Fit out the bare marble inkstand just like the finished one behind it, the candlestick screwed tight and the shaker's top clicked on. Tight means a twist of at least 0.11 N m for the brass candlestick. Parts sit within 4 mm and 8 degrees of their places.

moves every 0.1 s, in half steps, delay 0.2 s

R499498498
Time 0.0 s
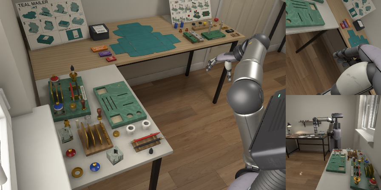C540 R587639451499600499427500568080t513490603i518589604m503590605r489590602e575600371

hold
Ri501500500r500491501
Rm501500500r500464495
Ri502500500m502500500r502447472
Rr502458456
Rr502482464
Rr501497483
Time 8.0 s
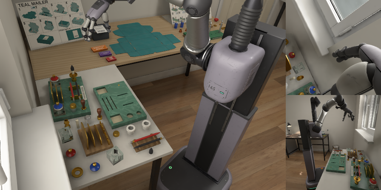C540 R466600450501600499432500427080t513489603i520589604m505590605r491534556e546562438

R516544457500462500500t500511501
R519576446500458500500t500505500i500495500m500495500
R523598439500456500500i500499500
R522604437500458500500t500508501i500495501m500495500r500500499
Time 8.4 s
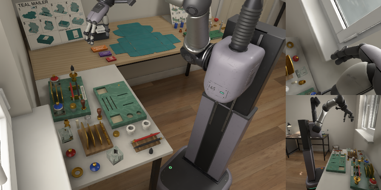C540 R468605445501600499445500416068t513500605i520581605m505579605r491534556e546562437

R523606439500458500500t500502500i500498500m500498500r500501500
R523604439500456500500t500508500i500497500m500497500r500500499
R523606439500456500500t500498500i500500499m500501500r500500501
R522604437500456500500t500497500
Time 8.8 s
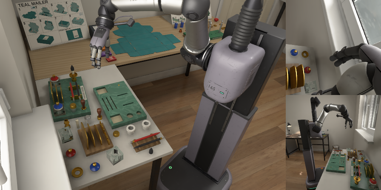C540 R471624434501600500469500405061t513503605i520577606m505576605r491534555e543565434

R522604437501456502500i500501500
R523604439501458502500
R523606439500458500500
R523604439500456500500
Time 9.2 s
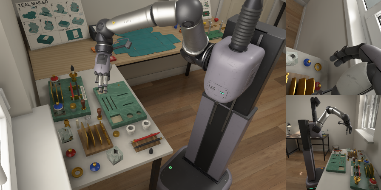C540 R475643422500600500497500400063t513502605i520577605m505577605r492534556e537571429

R523604439498456501500
R523604439498456501500
R523604439500458500500
R522604437500458500500
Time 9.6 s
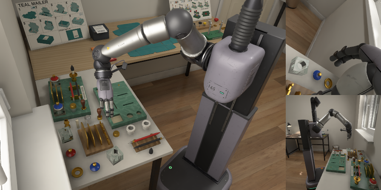C540 R478663411500600500524500403063t513501605i520577605m505577605r491534556e530580424

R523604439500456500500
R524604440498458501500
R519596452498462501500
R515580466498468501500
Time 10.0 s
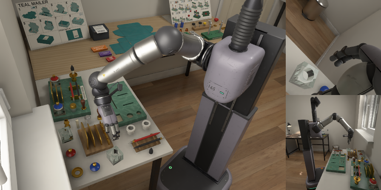C540 R482682400501600501549500413063t513501605i520577605m505577605r491534556e524593419

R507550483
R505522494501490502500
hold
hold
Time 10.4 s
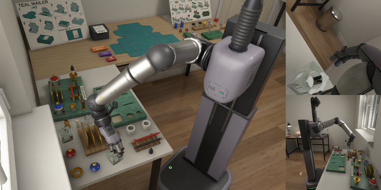C540 R483695394501600500564500423063t513501605i520577605m505577605r491534556e521603417

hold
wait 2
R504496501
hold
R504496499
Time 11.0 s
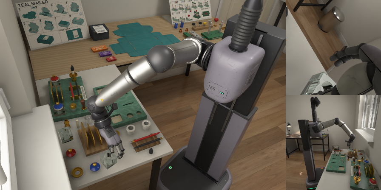C540 R484695394500600500564500424063t513501605i520577605m505577605r491534556e521603416

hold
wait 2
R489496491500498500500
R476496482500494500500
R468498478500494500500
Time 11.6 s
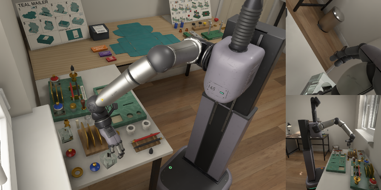C540 R483695394500600500565500424063t513501605i520577605m505577605r491534556e521603416

R471500482498494501500
R482500489498496501500
hold
hold
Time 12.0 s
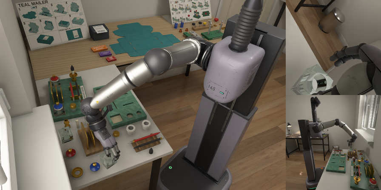C540 R478695391500600500567500426063t513501605i520577605m505577605r491534556e518607418

hold
R502518499
R503538501500502500500t500502500i500496500m500496500
R503548501t500503500m500495500
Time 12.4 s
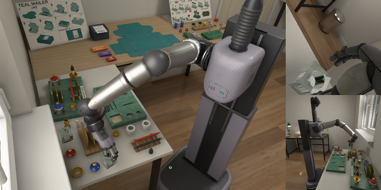C540 R478696390500600500568500426063t513501605i520577605m505577605r491534556e517608418

R503542501i500496500m500495500
R502526499t500503500i500496500m500495500
Rt500503500i500496500m500495500
Rt500503500i500495500m500495500
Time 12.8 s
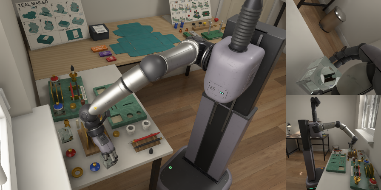C540 R477703391500600500567500426055t513504605i520572605m505571605r491534556e515613418

Rt500503500i500495500m500495500
R503498501t500503500i500495500m500498500
Rt500498500i500495500m500500499
Rt500502500i500499500m500498500r500500499
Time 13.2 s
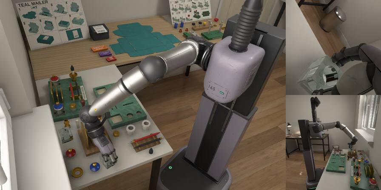C540 R478704390500600500567500426048t513507605i520567606m505567606r491534556e515614418

Rt500511499i500496499m500494499r500500498
Rt501520498i499493499m500490498r500500497
R502496499t501521498i499491499
R502480499t501521497i499489498m500488497r500500498
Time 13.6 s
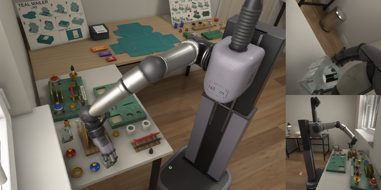C540 R478704391500600500567500426045t513508605i520566605m505566605r492534554e515614418

R502460499r500500498
R503428503500504500500r500500498
R504408511500510500500t501521497r500500498e516428505
R505416542500514500500
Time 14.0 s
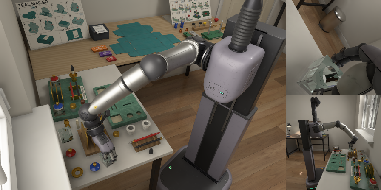C540 R477698391500600500567500426044t513508605i520565605m505565605r492534551e517609418

R507440577500516500500r500500498
R509470604500514500500
R509486617500514500500
R509496619502512499500t501522497r500501498
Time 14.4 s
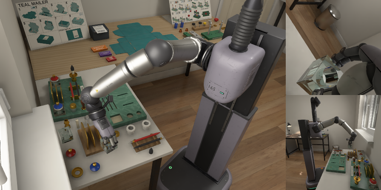C540 R478687402500600499560500420044t513508605i520565605m505565605r492534549e519597421

R510498620502514499500
R511498618502512499500
R511498618500514500500
R509502619500512500500r500501499
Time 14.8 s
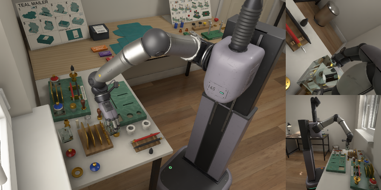C540 R480687426500600500552500415044t513508605i520565605m505565605r492535547e515592427

R509510612500514500500
R507528584502512499500
R506540553502510499500
R505534524
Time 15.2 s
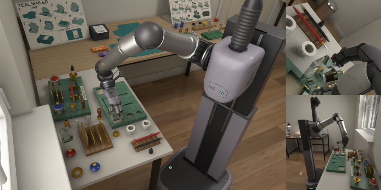C540 R481690444500600499545499411044t513508605i520565605m505565605r491536546e509591435

hold
hold
R502498499
hold
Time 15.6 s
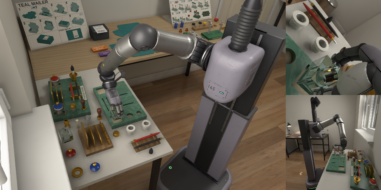C540 R481694446500600500543500410044t513508605i520565605m505565605r491536546e507594437

R502500499
R502508499
R502518499501502502500
R500520500
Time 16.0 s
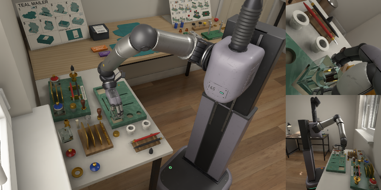C540 R481695446500600500543500410044t513508605i520565605m505565605r491536546e507595437

R500516500
R502512499500500500500
R502512499
R502514499
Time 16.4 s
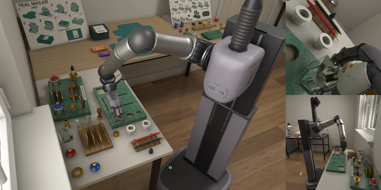C540 R481698446500600500543500410044t513508605i520565605m505565605r491536546e505597437

R502516499
hold
hold
hold
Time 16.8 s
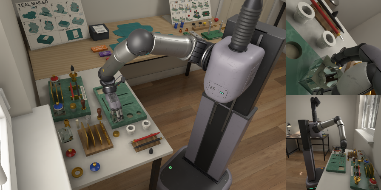C540 R481701446500600500543500410044t513508605i520565605m505565605r491536546e504600437

R502498499t501517498i500493499m499492498
Rt500506500i500498500m500497500
Rt500499500i500501500m500501500
Rt500498500i500502500m500502500
Rt500497500i500503500m500503500
Rt500496500i500504500m500504500
Rt500495500i500508500m500508500r500499504
Rt500499500r500498506
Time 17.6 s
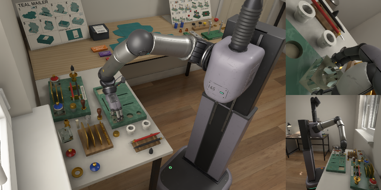C540 R481701446500600500543500410051t513504605i520568605m505568605r491536546e504600437

Rt500501500r500498507
hold
Rr500500503
hold
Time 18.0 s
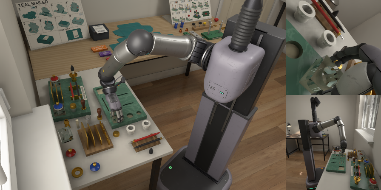C540 R481701446500600500543500410060t513502605i520575605m505575605r492534553e504600437

R502492499
R502468499500502500500
R507446496500506500500
R526450477500518500500
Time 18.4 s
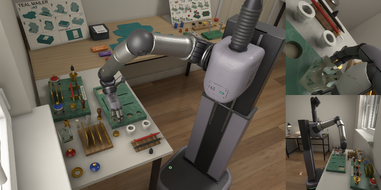C540 R481699446500600500542500409059t513503605i520575605m505575605r492534555e505599437

R551470455500530500500
R569490437500540500500e545452476
R574498433500542500500t500503500i500497500m500497500e545458478
R567506440500540500500m500498500
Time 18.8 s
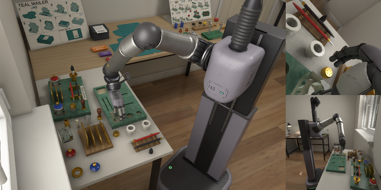C540 R488693439500600500528500404060t513503605i520575605m505575605r492534555e512590433

R556512451500536500500t500509500i500494500m500495499r500500499
R536510468500524500500t500501500i500498500m500499500r500500501
Rt500508499i500496500m500495499r500500499
Rt499498499i500502500m500501500r500500501
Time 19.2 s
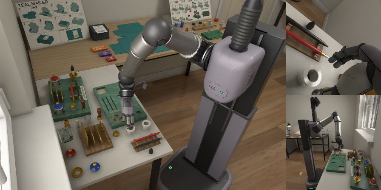C540 R498695430500600500505500400049t513509605i520570605m505571605r492534555e518585430

Rt499497500
hold
R502502499t500498500
R503518503
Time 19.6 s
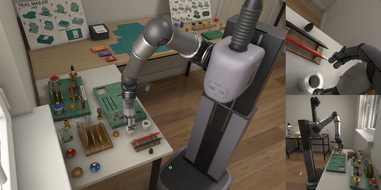C540 R498695430500600500504500400052t512507605i520572605m505572605r492534556e518585430

R502536506t500504500i500495500m500496500
R501544504t500505500m500495500
R501542502t500505500i500495500m500495500
R502526499t500505500i500495500m500495500
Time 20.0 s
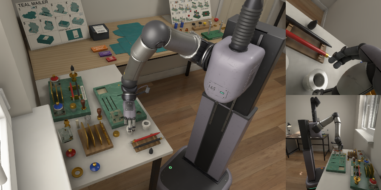C540 R499700430500600500504500400047t512509604i520568605m505569605r492534556e515590430

R502512499t500504500i500495500m500495500
Rt500504500i500495500m500495500
Rt500504500i500495500m500496500
Rt500499500i499500500m500501500
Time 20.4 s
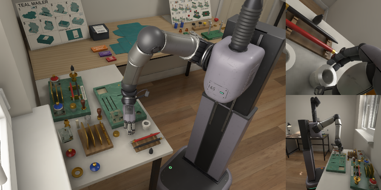C540 R498704430500600500504500400037t513514605i520563605m505563605r492534556e513593430

R502496499t500506499i500498499m500498499r500500499
R502480499500502500500t501511498i499496499m500496499r500500497
R503460501500506500500t501515497i500493499m500493498
R499434503500518500500
R494418508500530500500t501514498i499492499m500492499r500500498
